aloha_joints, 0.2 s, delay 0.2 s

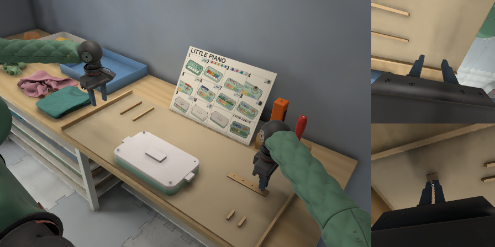R joints 103 59 -105 111 95 -83 -42, 726 -323 44, 0 0 -100, -100 -6 0, 8. L joints 114 73 -105 126 -81 92 -34, 593 378 130, 0 0 -100, -100 -6 0, 43. Torso joints 461. Camera 33 -596 802, 60 54 -59, 67 -74 1
[1.987, 1.275, -1.841, 2.199, -1.406, 1.601, -0.601, 0.39, 1.796, 1.024, -1.839, 1.932, 1.650, -1.454, -0.738, 0.08, 0.461]

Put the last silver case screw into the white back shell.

[1.988, 1.275, -1.840, 2.198, -1.404, 1.603, -0.601, 0.39, 1.860, 1.001, -1.797, 1.947, 1.718, -1.528, -0.702, 0.07, 0.459]
